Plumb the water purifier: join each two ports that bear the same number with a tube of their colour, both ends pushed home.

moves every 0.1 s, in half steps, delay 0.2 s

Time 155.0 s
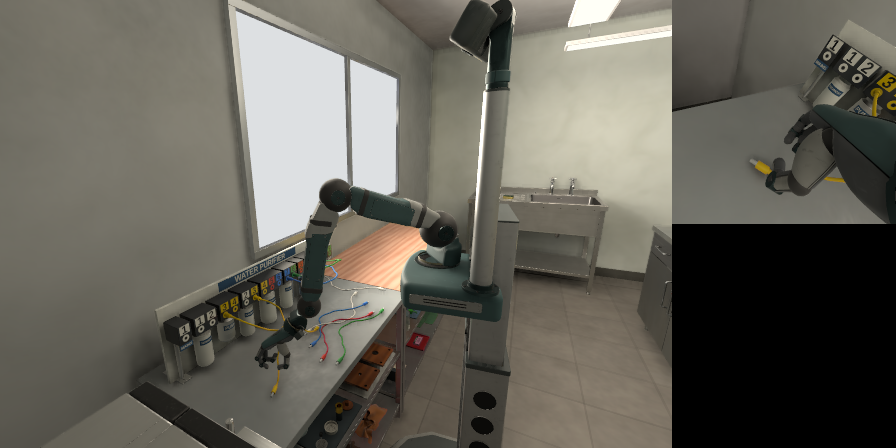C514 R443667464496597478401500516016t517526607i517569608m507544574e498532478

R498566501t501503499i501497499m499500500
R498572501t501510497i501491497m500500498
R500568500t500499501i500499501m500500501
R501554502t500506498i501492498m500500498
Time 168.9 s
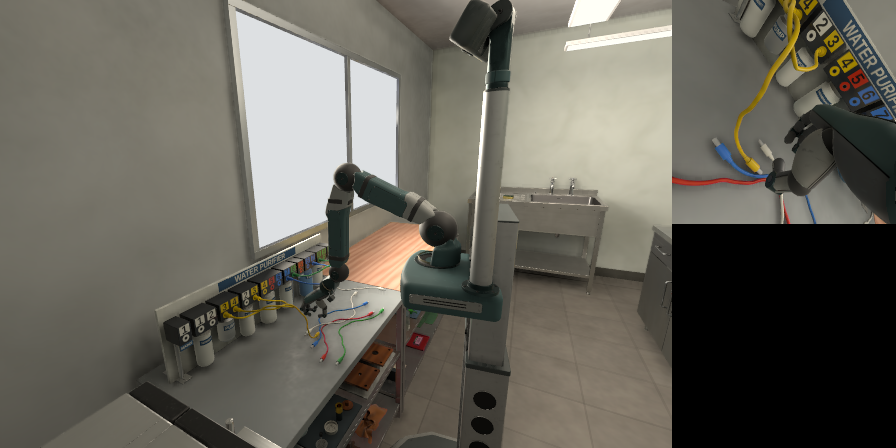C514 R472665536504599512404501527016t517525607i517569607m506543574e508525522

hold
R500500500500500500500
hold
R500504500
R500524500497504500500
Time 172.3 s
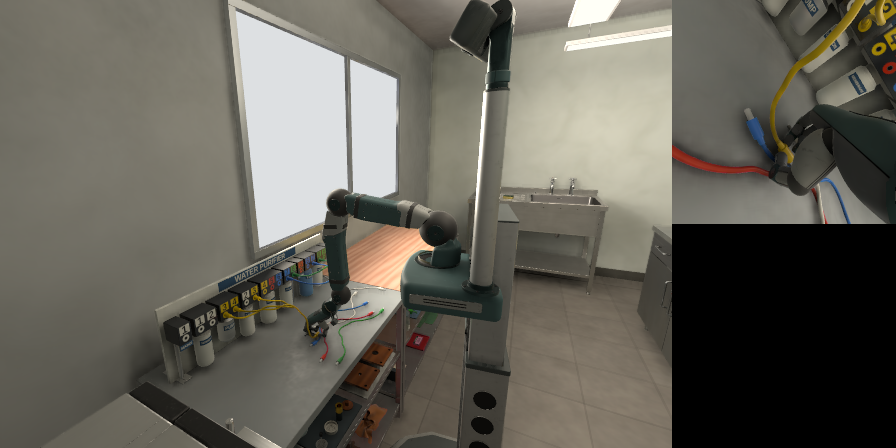C514 R473687536504599513403501526003t518534605i518560607m506543573e501546525

R497500500520474497500t500502500i500497499m500500497
R497500500522474499500t500501500i500498499m500500497
R497502500522474499500i500498500m500500497
R494502499523474500500t500501500
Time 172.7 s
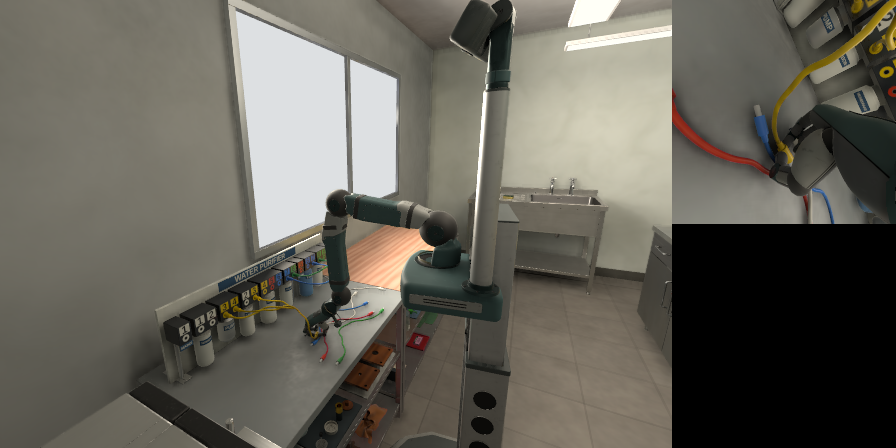C514 R472686537502596527400500508002t518534605i518559607m506543568e500546524

R494502499523474500500t500500501i500499500m500500501
R494502499524474502500m500500502
R496502501525476503500m500500503
R496502501526476505500m500500503
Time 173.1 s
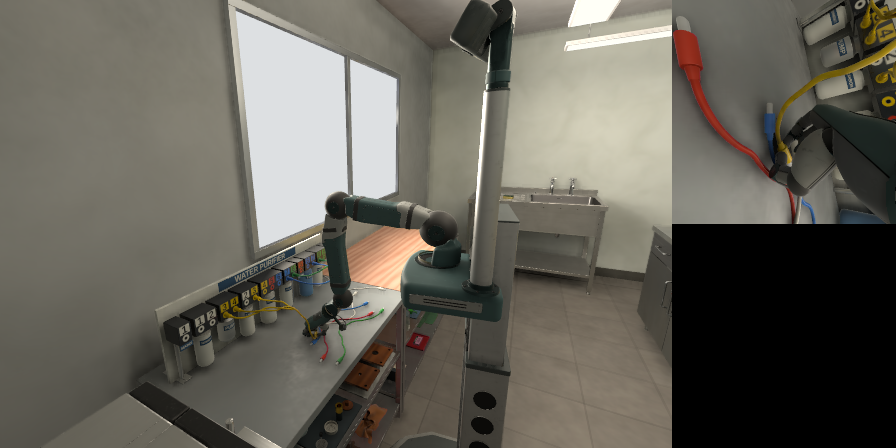C514 R471686537496590542401501489003t518534606i518560608m506543568e499548522

R497504500526478505500
R499504498525480506500m500500502
R499504498516488505500
hold
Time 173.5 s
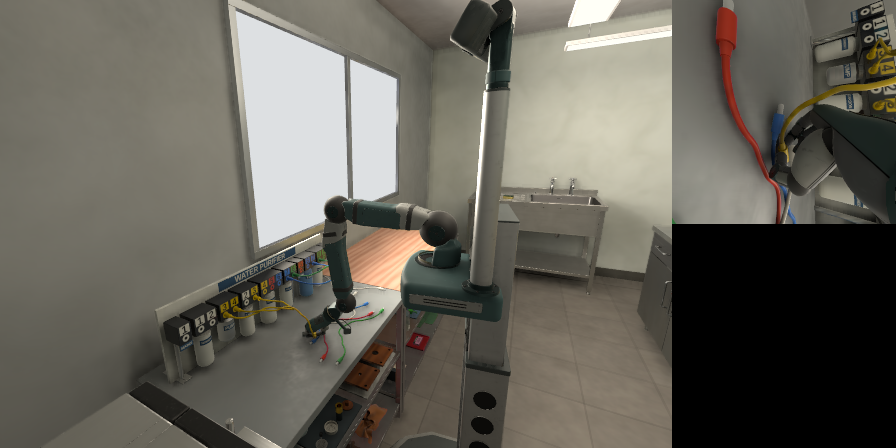C514 R470685537486582555403501475003t518534606i518560608m507543571e499551522

R498502501m500500501
R498502501500500500500
hold
hold
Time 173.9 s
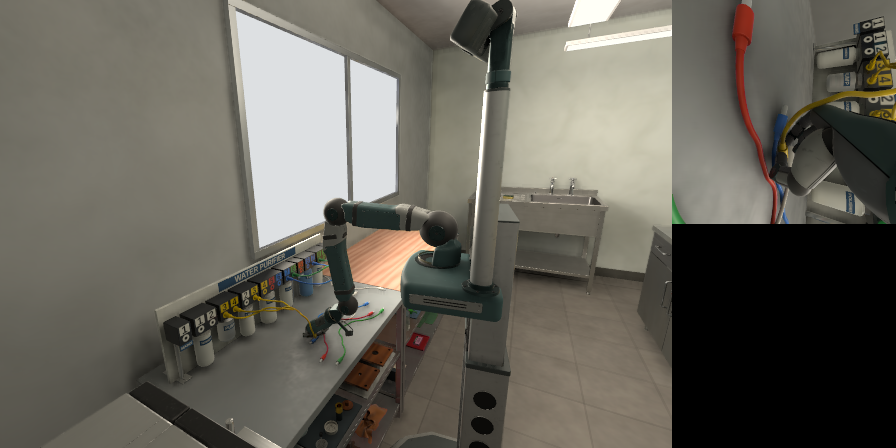C514 R470685537483579558404501471003t517534606i518560608m507543572e498553521

Rt500501500i500498499
Rt501507497i502492496
Rt502514493i503486492m500500498
Rt503521488i504480487m500500497
Rm500500497
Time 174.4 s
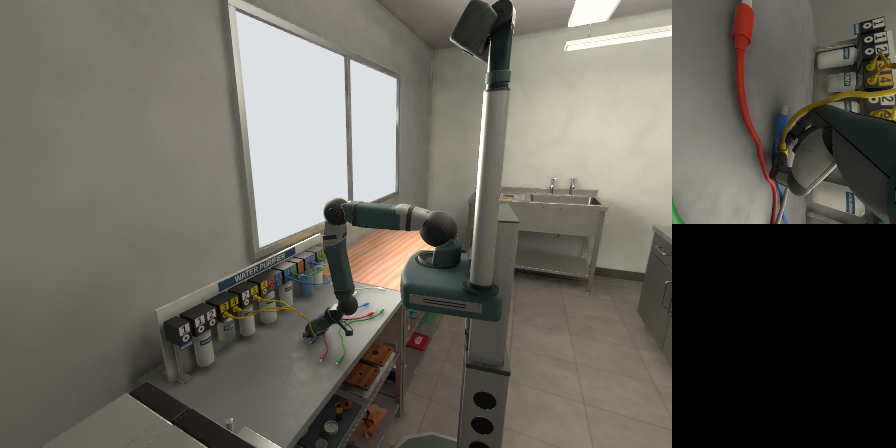C514 R470685537483579558404501471002t517534606i519559608m507543572e498553521

Ri503480486m500500497
Rt504521487m500500497
R498494501502498499500t504522487m500500497
R496484501504494495500
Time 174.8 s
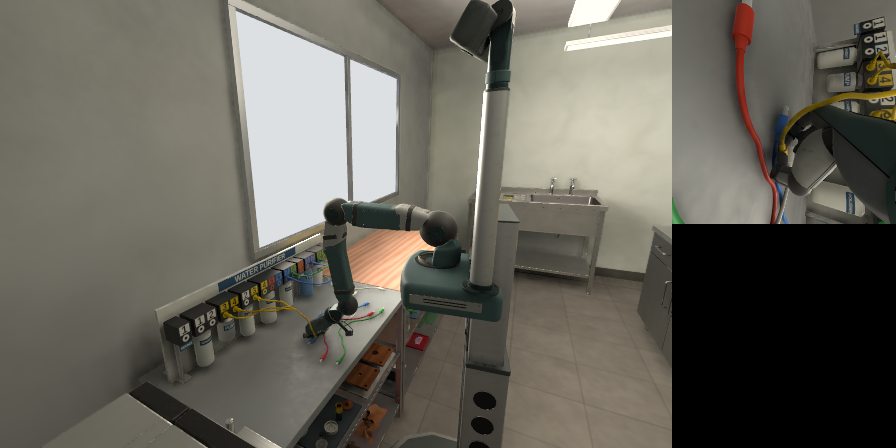C514 R470685537483579558404501471002t517534606i519559608m507543568e498553521

R491470502508490491500m500500497
R488458504510486487500
R483446511513482485500
R479438516515480481500i504479485m500501499
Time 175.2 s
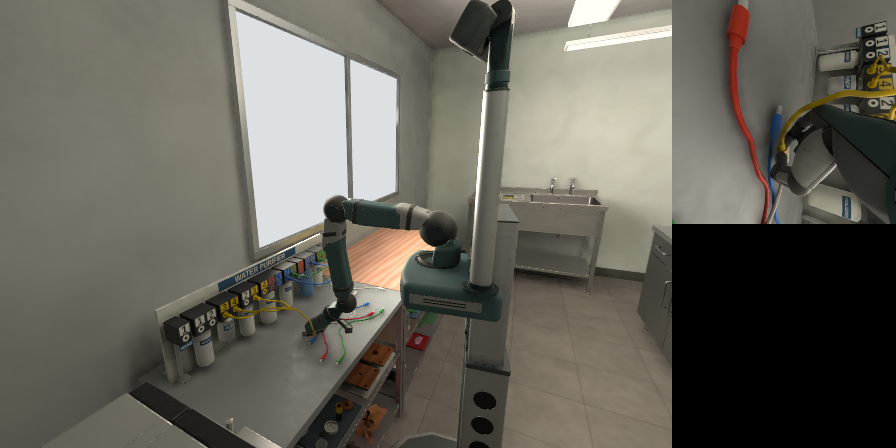C514 R469681538483578561406506466001t517534606i519559608m507543565e499546520

R477434523516478478500
R475432527516478478500
R471434528516478478500
R468436527514476479500
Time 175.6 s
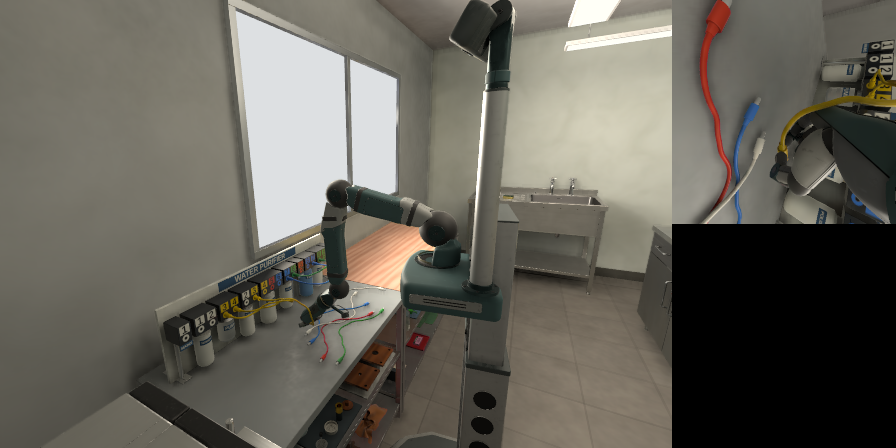C514 R465669542485573567414523455002t517534607i519559608m507544563e503531519

R463440524514474479500
R460442520515474481500
R454448515514474482500
R449454509511474481500
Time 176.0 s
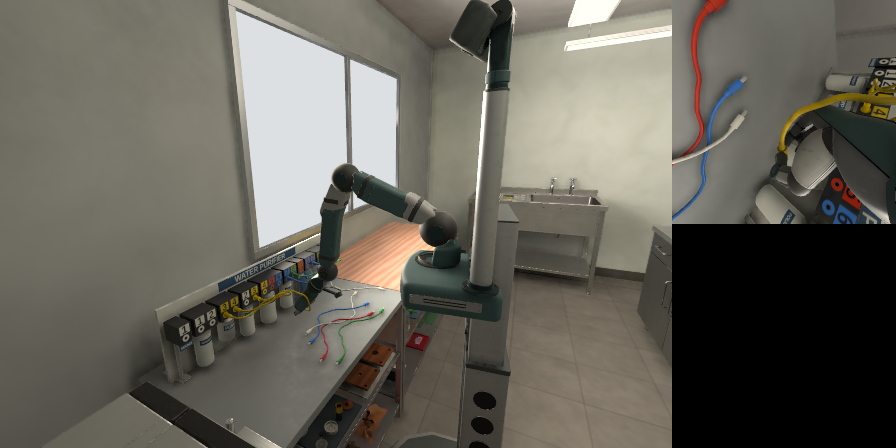C514 R458656547483568572427540444002t517534607i519559608m507544563e508520517

R442462504511472481500
R439466499511470484500
R434472496511470484500
R432478494511470484500
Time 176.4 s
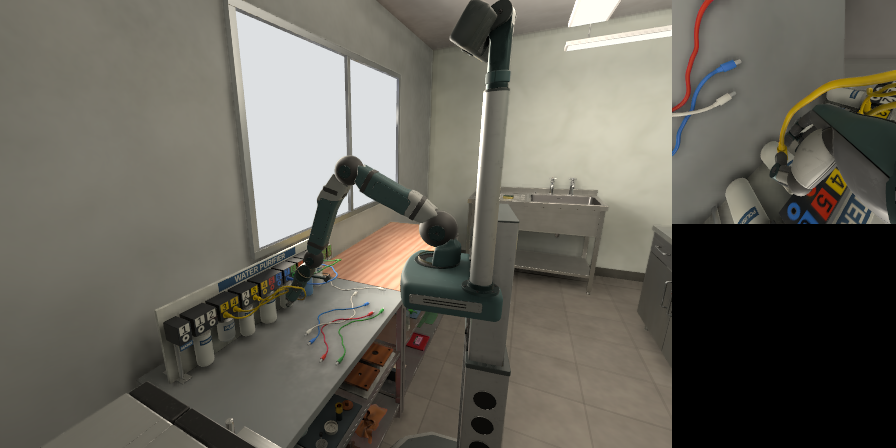C514 R447646548477564573445554436002t517534607i519559608m507544563e509517514

R437486493509474486500
R446492496506478488500
R463498501505484491500
R475502504504490495500
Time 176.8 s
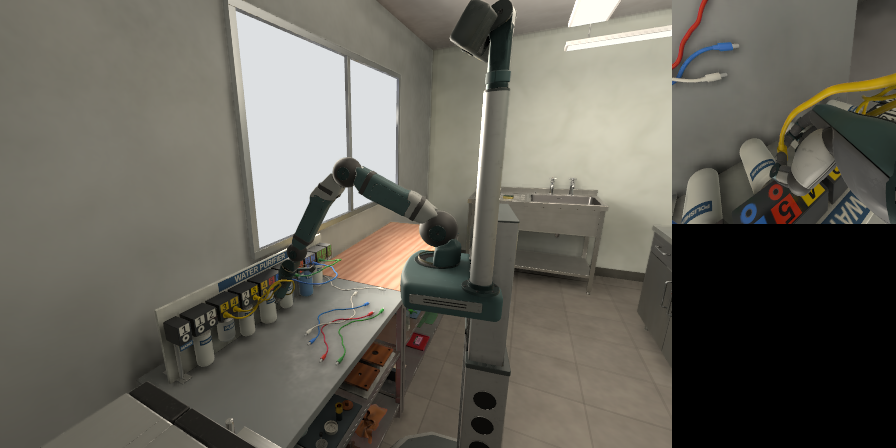C514 R433642547469562572465563430002t518534607i519559608m507544563e507520512

R488504504503494498500
hold
R500500503
R500500503500502500500
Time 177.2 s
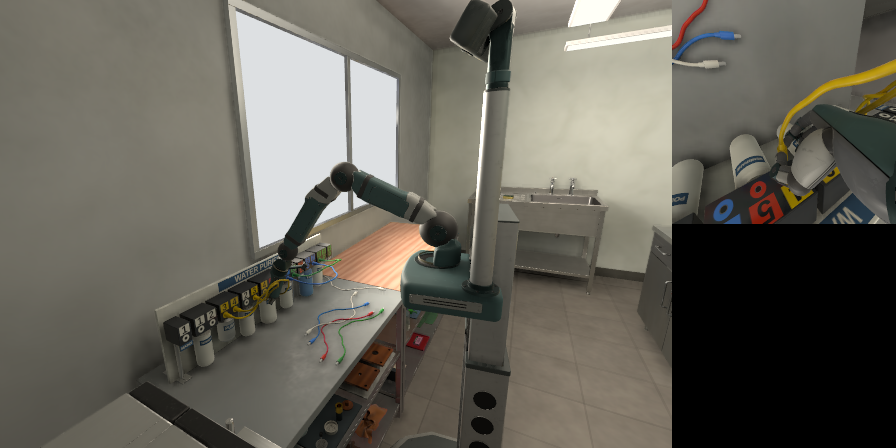C514 R429643547466562571473566430002t518534607i519559608m507544563e505522512

hold
hold
hold
hold
R499498506500504507500
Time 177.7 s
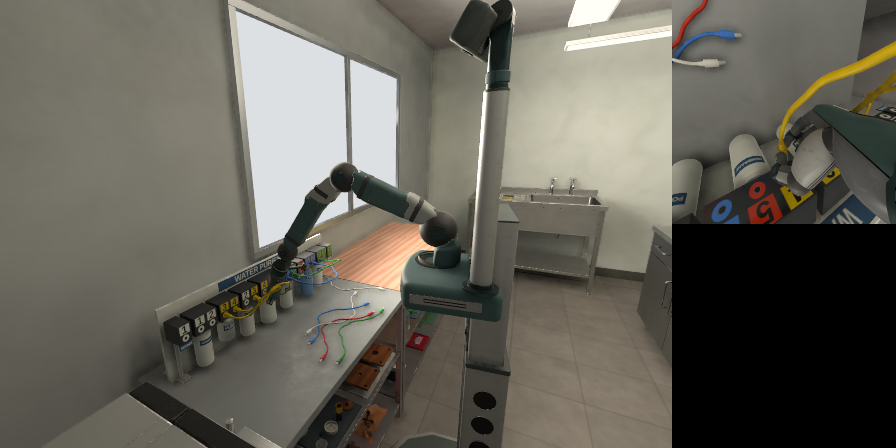C514 R428643547466562571472566430002t518534607i519559608m507544563e505522512

R498498507502506516500
R496498508502508519500
R493500508502508519500
R492500509501506514500
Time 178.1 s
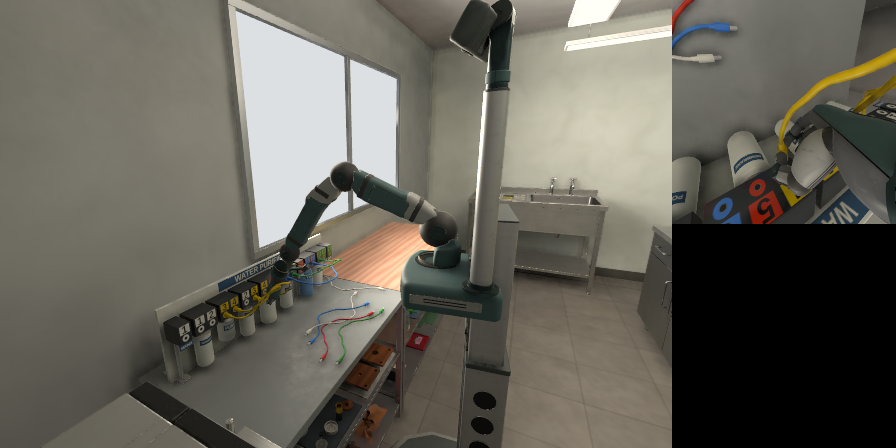C514 R428642547463558573465564431002t518534607i519559608m507544563e506522512

R492502509
R490500510
R489500509
R489498509
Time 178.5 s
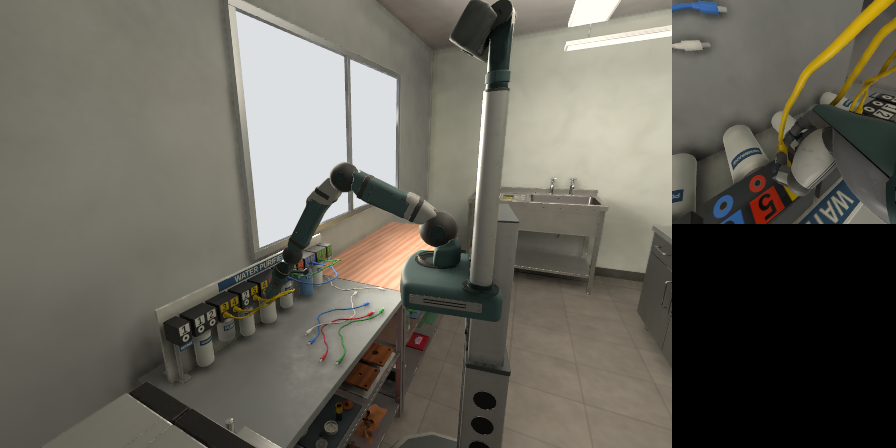C514 R426642549461555574459561433002t518534607i519559608m507544563e505522513

R489498509
R490498510
R487498513
R485498514
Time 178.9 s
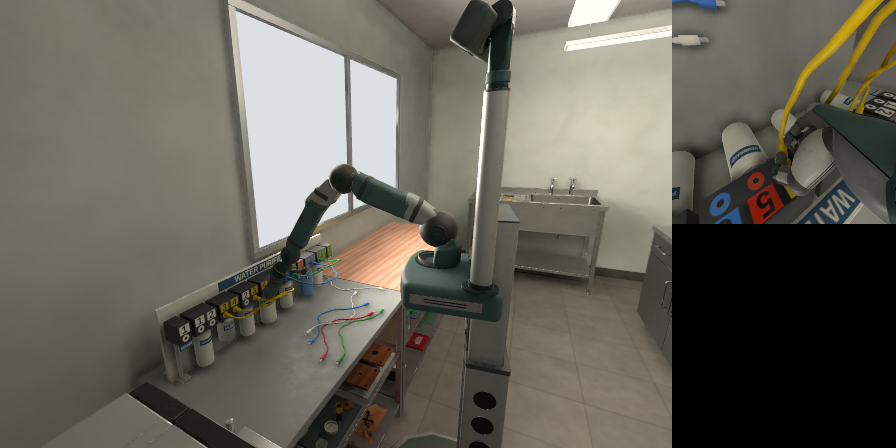C514 R424642549461555574459562433002t518534607i519559608m507544563e505524513

R484498515
R484496515501500502500
R482496516
R482496516
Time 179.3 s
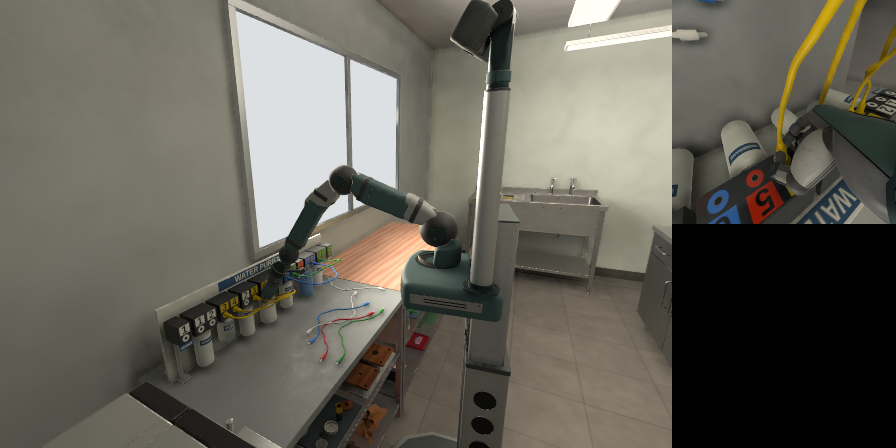C514 R423642550461555574460562433002t520534607i519559608m507544563e504525513

R485498514500502500500
hold
hold
hold
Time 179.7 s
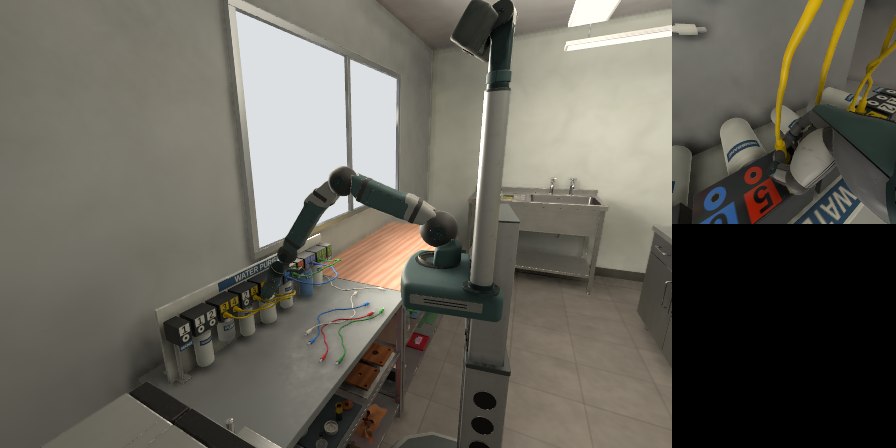C514 R422642551461555574460562433002t521535607i519559608m507544563e504526514

hold
hold
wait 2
R488496514495506496500
R484496515490510490500
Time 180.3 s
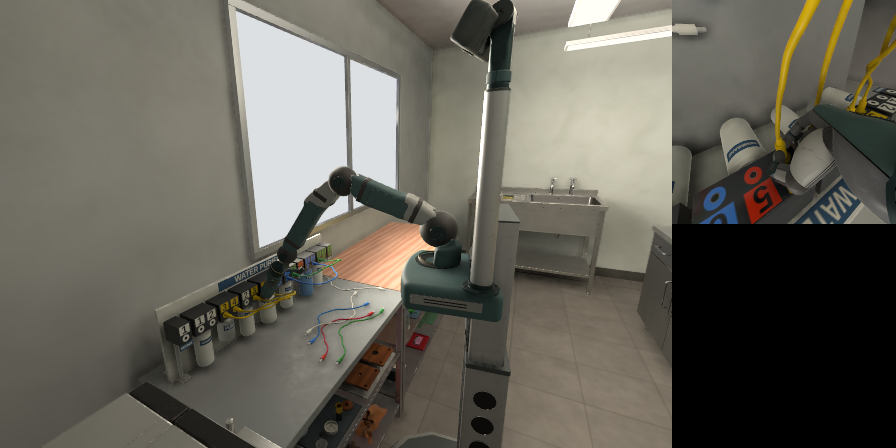C514 R421642551461555574460562433002t521535607i519559608m507544563e504526514

R481496517493508490500
R480498520
R480498523
R481498525
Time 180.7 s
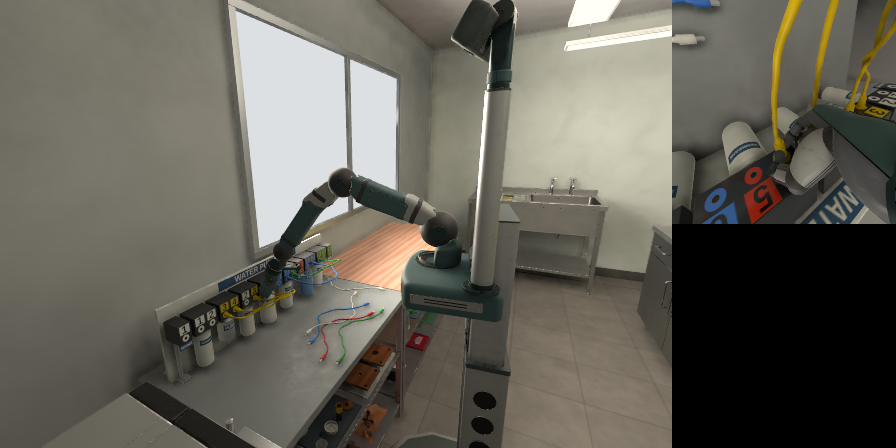C514 R421642551467560573462562431002t521534607i519559608m507544563e503527514

R484496525
R485496527
R488496524500506503500
R492498519
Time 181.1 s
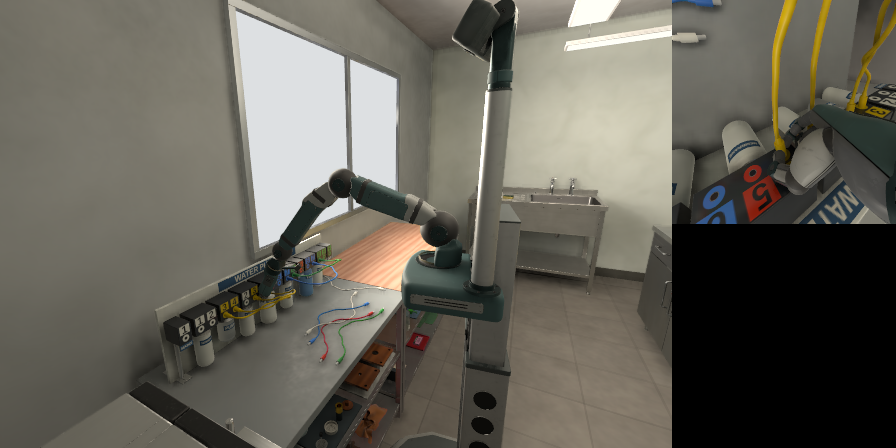C514 R420642552467560573462562431002t521535606i519559608m507544563e503528514

R494498512
R496498505
R502498503498506501500
R507498500
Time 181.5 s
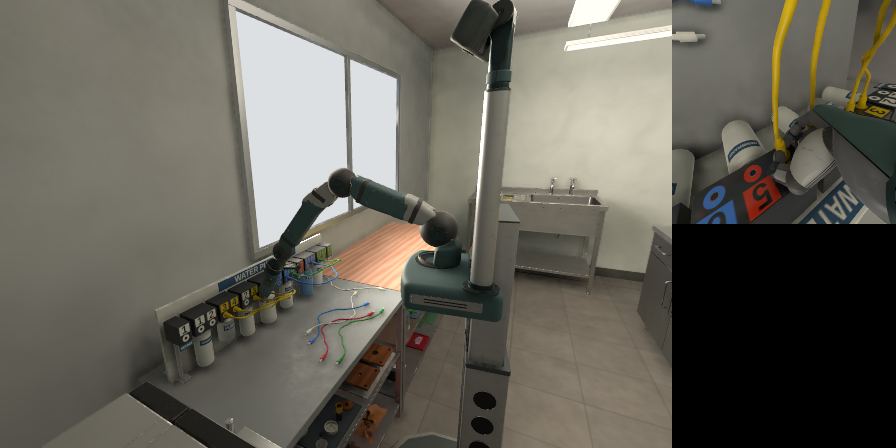C514 R421642552466560573462562432002t521535607i519559608m507544563e503527514

R510498500
R507498500498504501500
hold
hold
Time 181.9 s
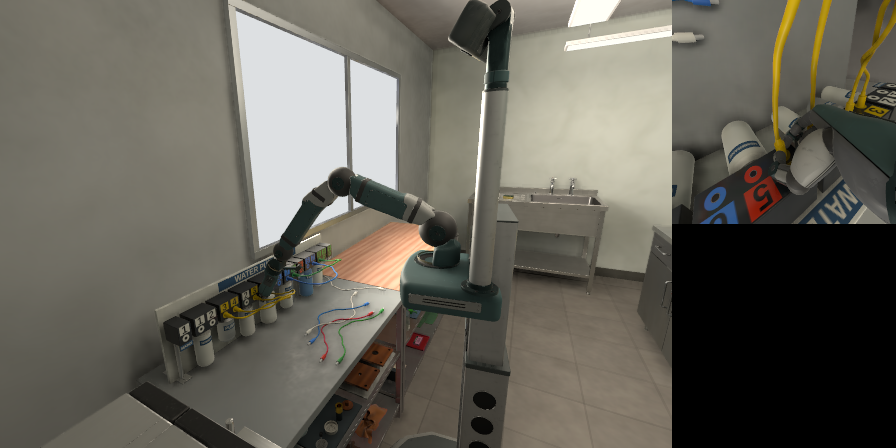C514 R421642551467560573461561432002t520535607i519559609m507544563e504526514

R502500499t501522485m500501499
R500500500t500515490i502485490m500500502
Rt499503497i500499496m500500506
R503500500t497493499i498509499m500497509
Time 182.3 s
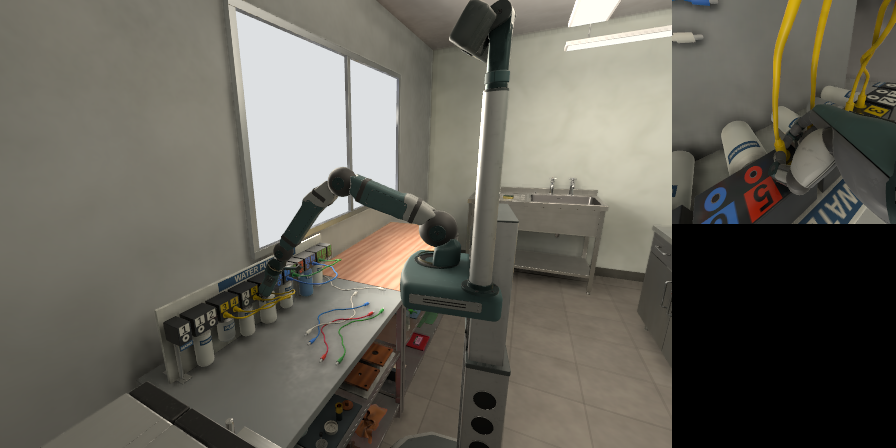C514 R421642551467560573460561432002t520535607i519559609m507545563e503526514

R511498494t497490499i497511499m500499508
R517494487500500500500t498490500i497512500m500500506
R525486471499498498500i497510500
R534478459499496498500t500499500i498508500
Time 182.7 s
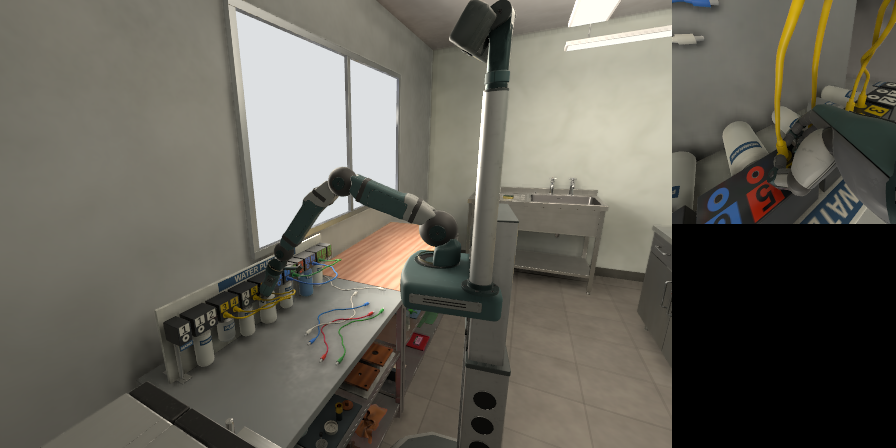C514 R422642551467560573460561432013t517526606i518566607m507543573e504525514

R537468446500494500500
R532460440498494501500i498505500
R520468454494504502500
R509478476487516503500i499501500
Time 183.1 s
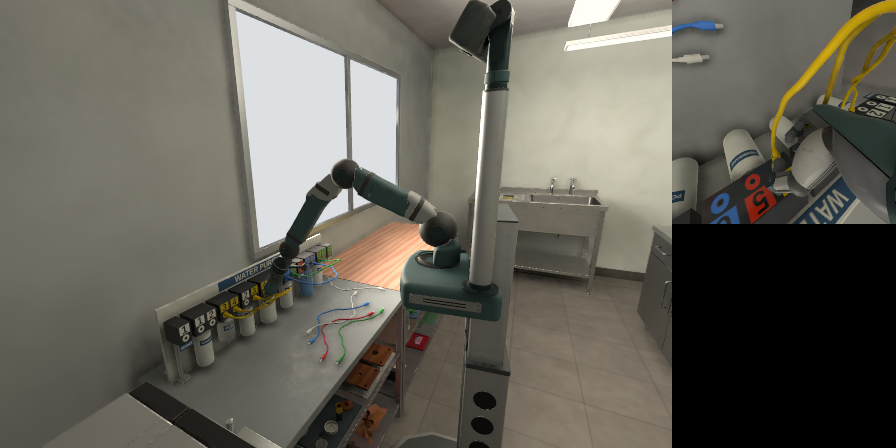C514 R429637543464560572462561430018t517525606i517572607m507543575e508517510

R506484491482528506500i499500501
R508480494478536507500i499499501
R514474495474544509500i499498500m499500500
R516470498471550512500i500497500
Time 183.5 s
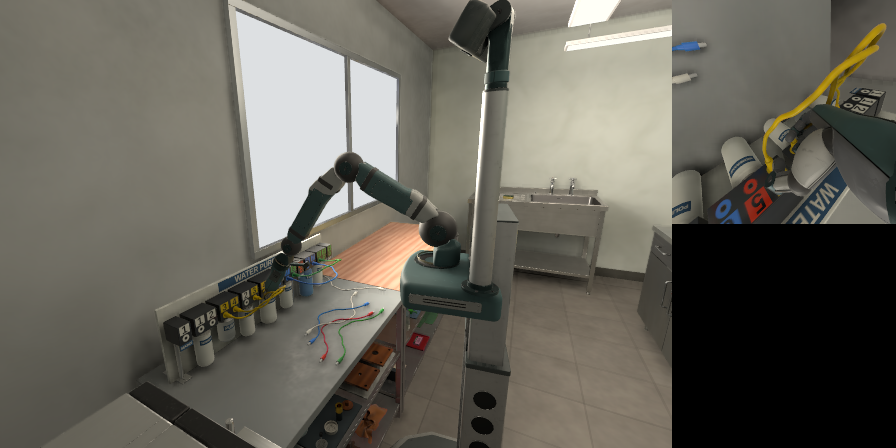C514 R431634542475566570448552432018t517525606i516573608m507543575e510513509

R521470501470554513500
R525470503470554513500i500497500
R528474507470554513500
R530480510471554515500i499498499
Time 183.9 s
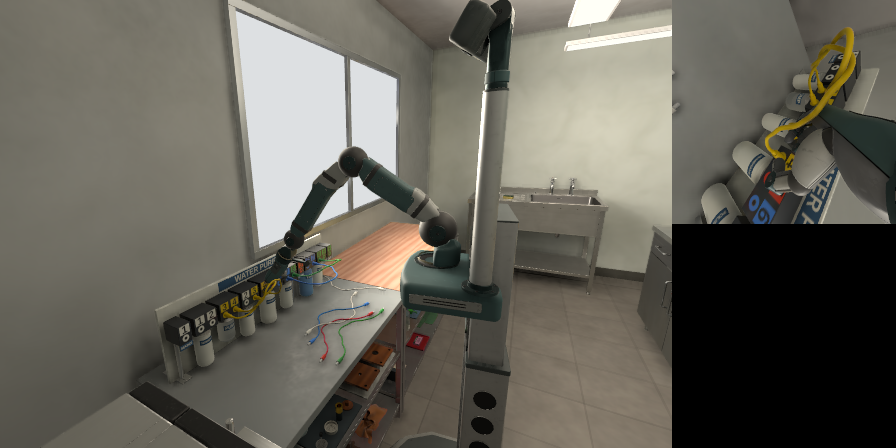C514 R435630543491577563426537444017t517525606i517570608m506543575e513510510

R534484514473554513500
R541490517473554513500
R546500520473554513500
R548510523473554513500i500501500
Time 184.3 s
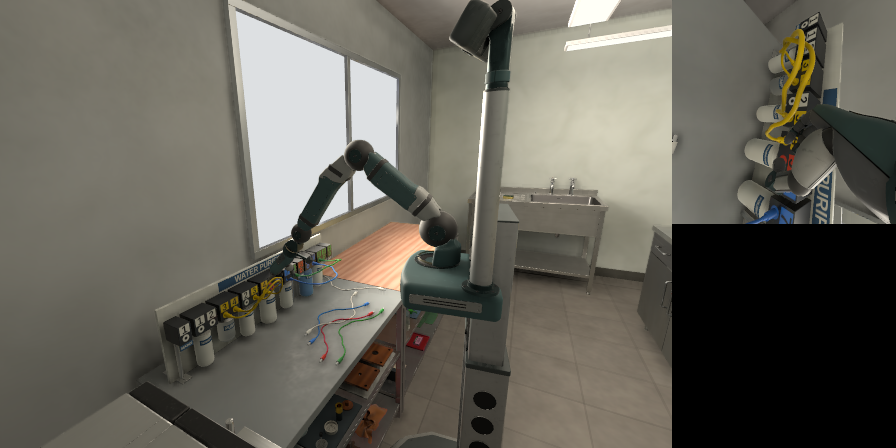C514 R444626545505589545405519475015t517525606i517568608m506543574e519504512

R554526524473554513500
R557546522474554515500
R557574515475550514500
R551596504477546515500
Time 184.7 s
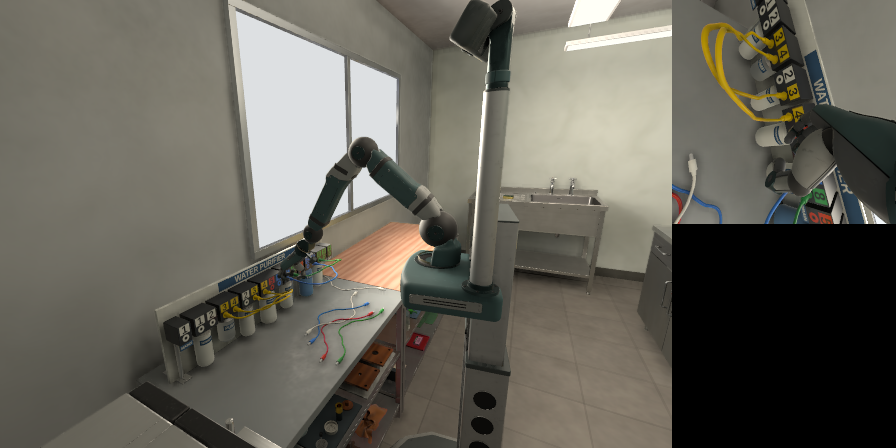C514 R453630548509596527401508506016t517525606i517569608m506543574e521503514

R541610491477544515500i500499500
R531610481477542515500
R519596478477536515500
R511580479480532513500
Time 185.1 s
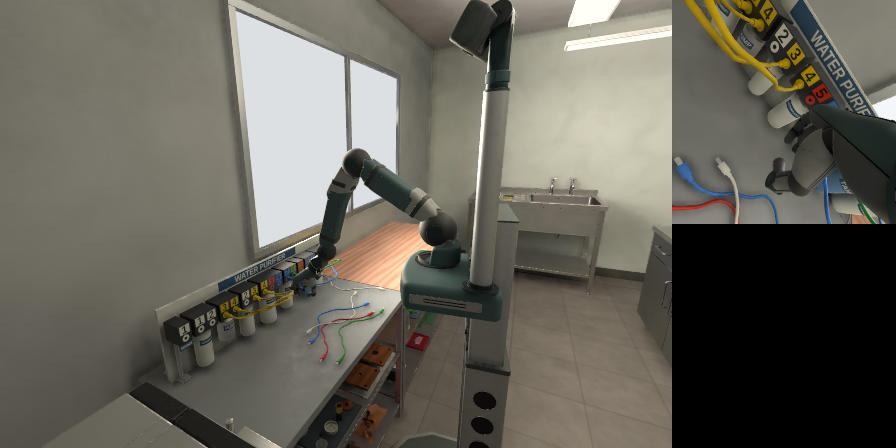C514 R463652547503600505408501540016t517525606i517569608m506543574e514516523

R506558485485524509500
R504542492490516507500
R502522496
R502508499498502501500
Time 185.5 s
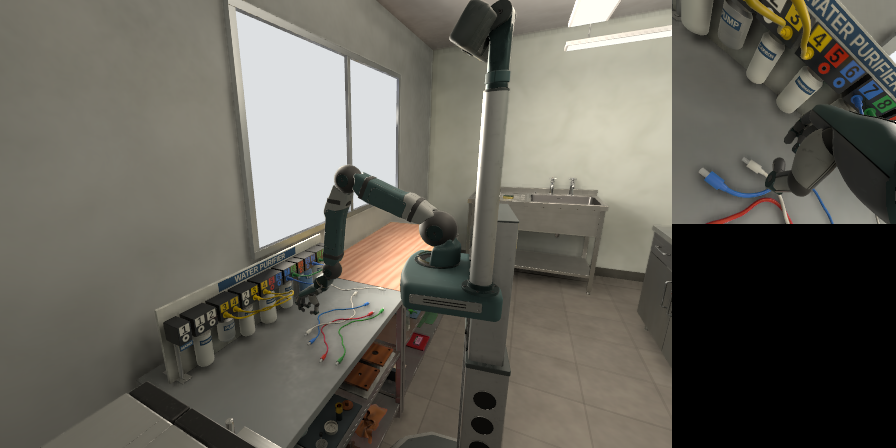C514 R464665543496600493417500556016t517525606i517569608m506543574e508527525

hold
R500498500
R500502500t500504500i500496500
R500522500502498499500t500505499i501495498m501500499
R500544500503494498500t500503500i500497500m501500500
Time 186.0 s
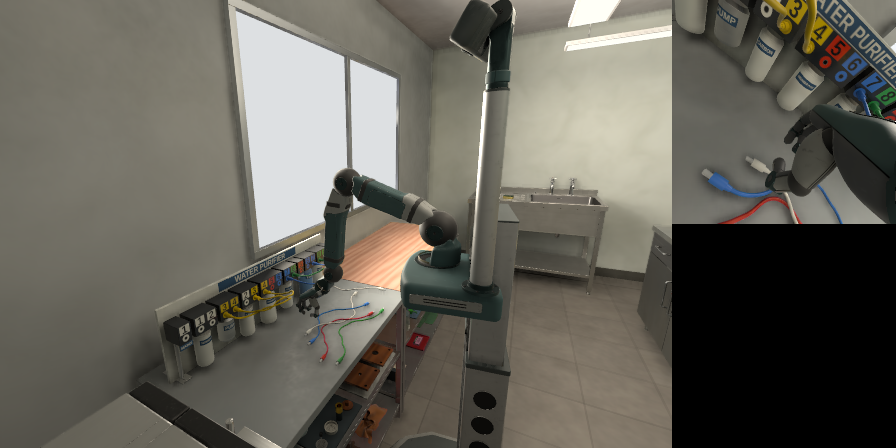C514 R464667543495600493418500557015t517526606i517568608m506543574e508528525

R500566500503494498500t501505498i501494497m500500499
R500574500503494498500t500500501i500500501m500500501
R502568499t501504499i501494498m500500499
R500554500503498500500t500498502i500502502m500500501
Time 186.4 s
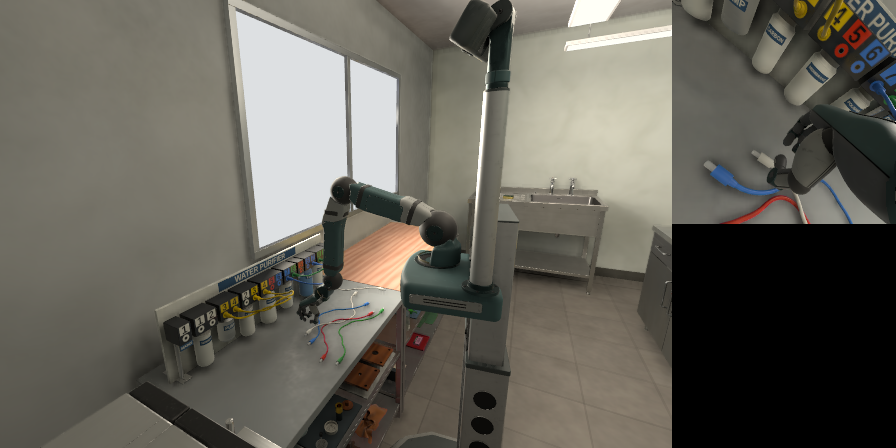C514 R464678543497600495416501554007t518531605i518563606m506543574e504539527

R503538500t500498501
R503524500
R500512500500500500500
R500504500
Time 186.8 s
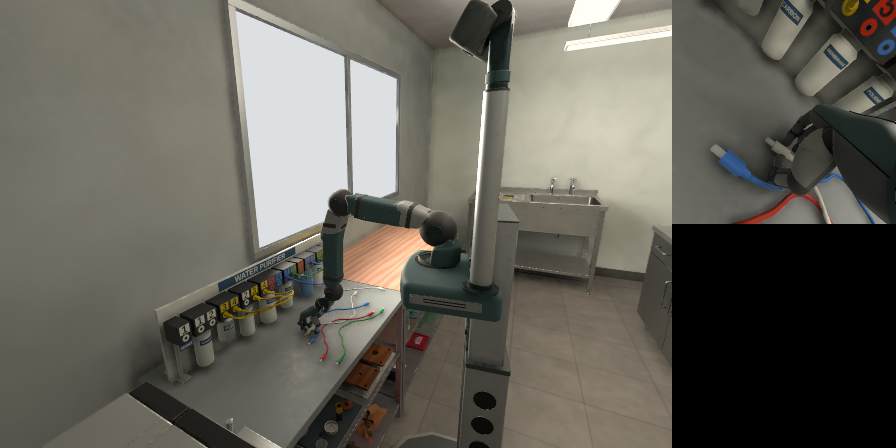C514 R464687543497600495415500553009t518530606i518564608m506543575e502547528

Ri499501500
hold
Rt500502500i499500500
Rt501505498i501495498m500500499
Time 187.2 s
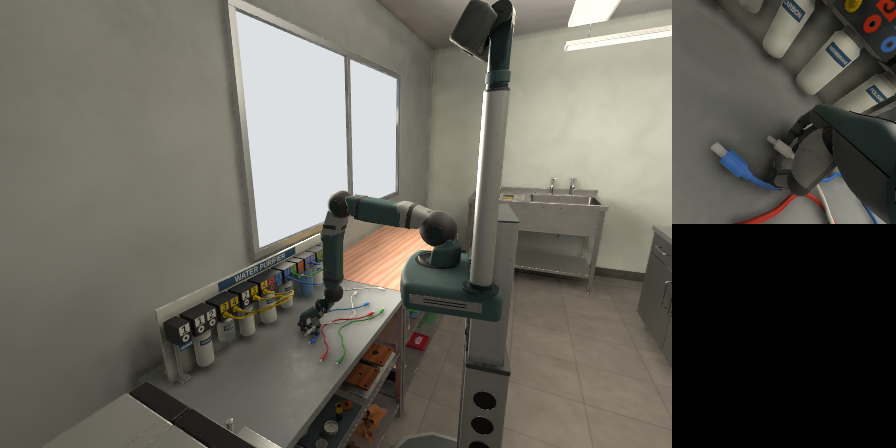C514 R464688543497600495415500553010t517529606i518564608m506543575e502548528

Rt501512495i502489495m500500497
Rt502517492i503484492
Rt502515493m500500497
Rt501510496i502491496m500500497
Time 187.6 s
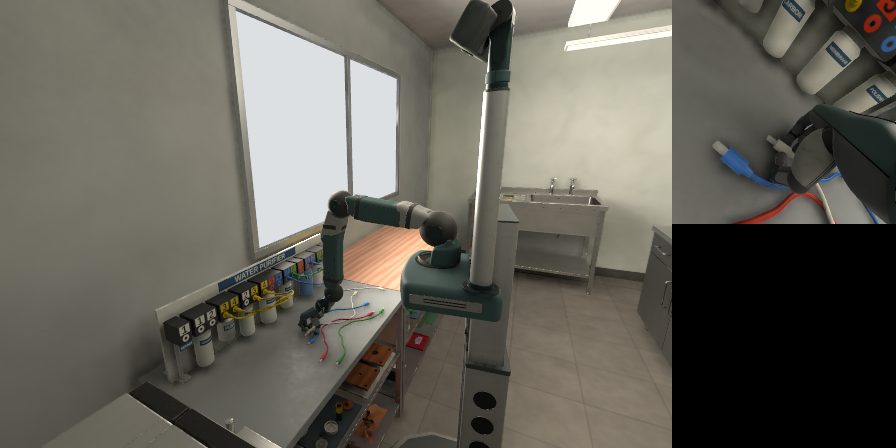C514 R464688543497600495415500553001t518535604i519559605m506543572e502548528

Rt500505498i501495498m500500497
R500500500497504502500t500503499i501496499m500500497
R500500500494510505500t500501499i500498499m500500497
R503500500489518509500t500500499i500499500m500500497
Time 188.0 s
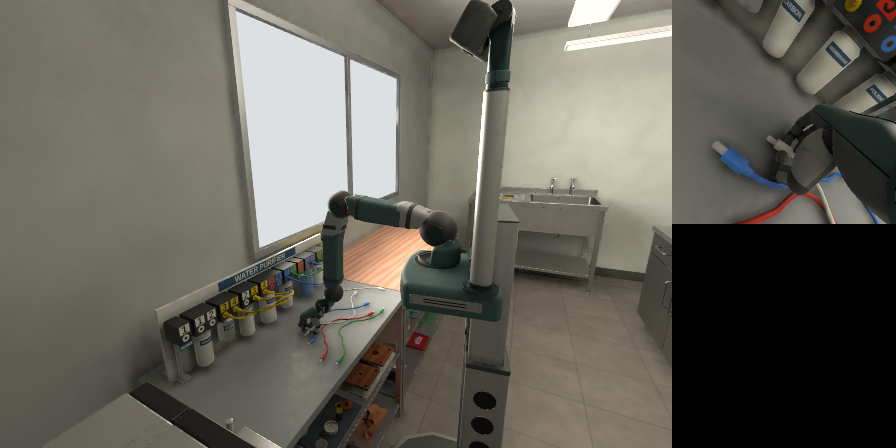C514 R464688543497600495416500554001t518535605i519559606m506543569e502548528

R503500500486526511500t500499500i499500500m500500497
R503502500483530513500i500501500m500501498
R500502500482530516500i500501500m500501500
R502502499483528518500i500499500m500500503
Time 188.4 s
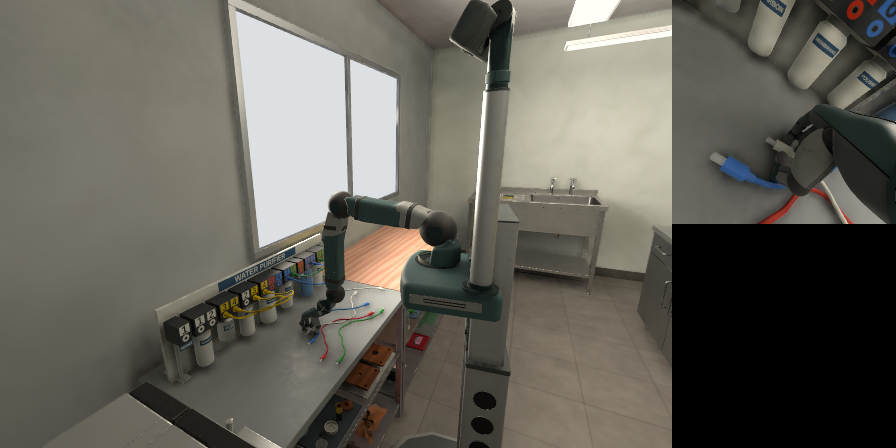C514 R464688543490599488424500565003t518534605i518560607m506543565e502549529

R502500499483528518500t500500501m500500504
R501500502485528519500m500500504
R501502502486526521500m500500503
R502502499487526523500
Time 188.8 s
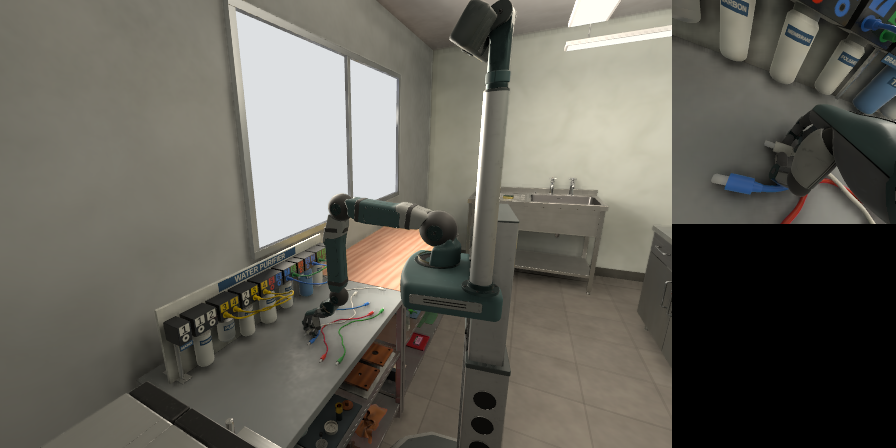C514 R464687542472594479441500580004t517533606i518560607m506544569e503551530

R502502499487524523500i500500501m500500502
R500502500491516514500m500500502
hold
hold
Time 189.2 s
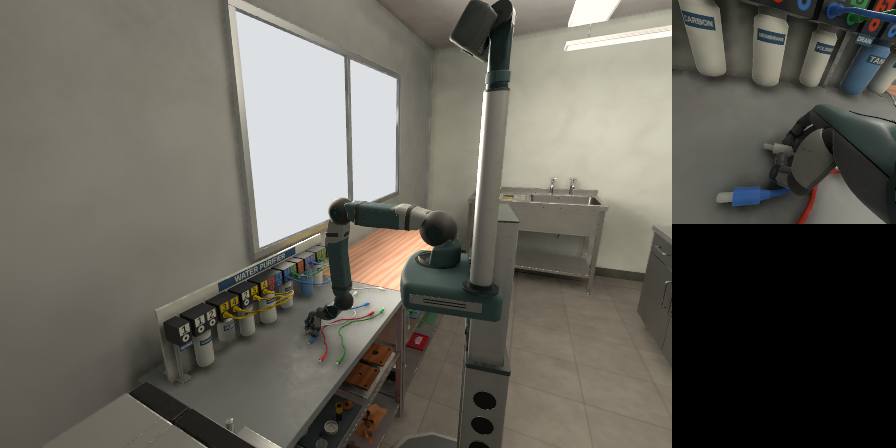C514 R463687542456587477454500589004t517533606i518561608m506544571e502555530

Rt500502499i500498499
Rt501509496i501492496
Rt502516491i503485491m500500498
Rt503521487i504481487m500500497
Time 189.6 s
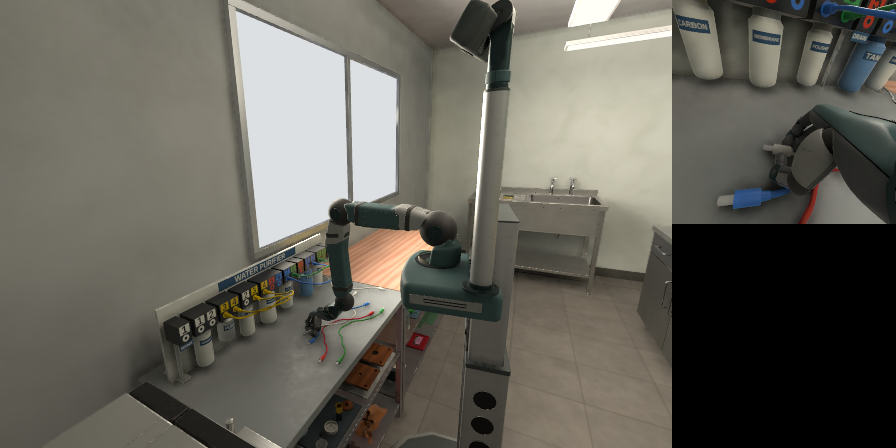C514 R463687542455587477454500589003t517534606i518560608m506543571e502555530

Rt503519489i504483489m500500497
Rt502517490i503485491m500500497
R500498500t502517490m500500497
R502486499t502518489i503484491m500500497
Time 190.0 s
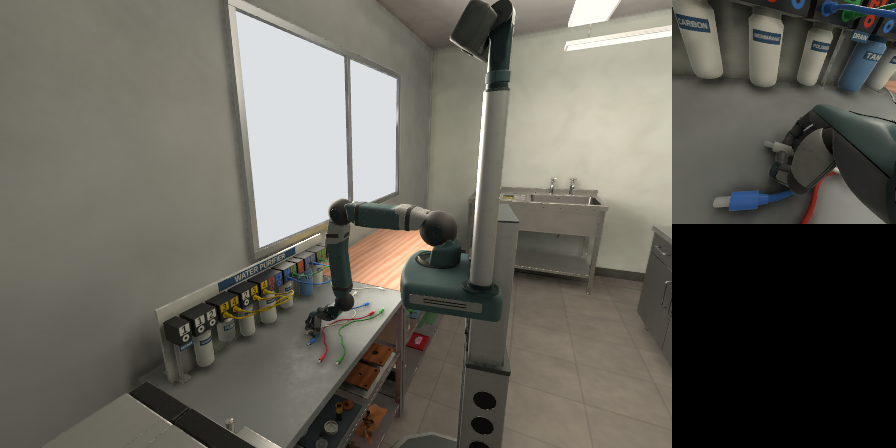C514 R463687542456587477454500589000t518536606i518558606m507543568e502555530

R501470494
R503456478496498501500i503483490m500501498
R505452454494498502500t502519488m500501498
R508456426487498503500i503483489
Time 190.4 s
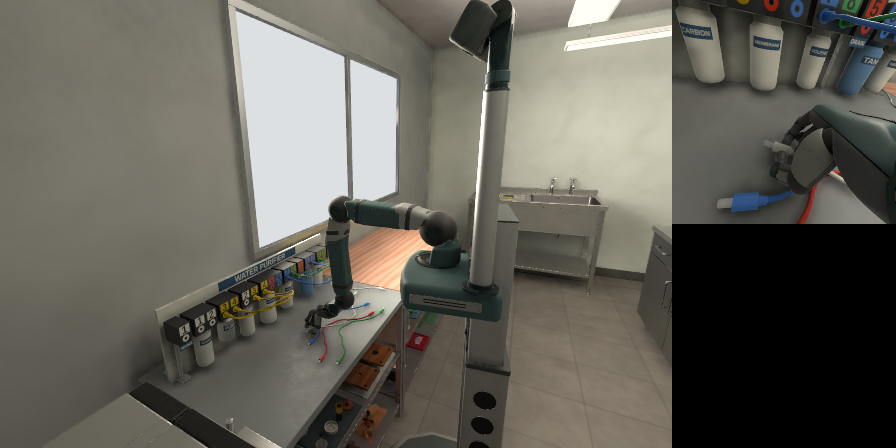C514 R464682540456586476454501589000t518536606i519558607m507544565e502550529

R507462404480500503500t503520487i504482489m500501499
R498468393474502502500
R489474390470504500500
R478478393466508498500
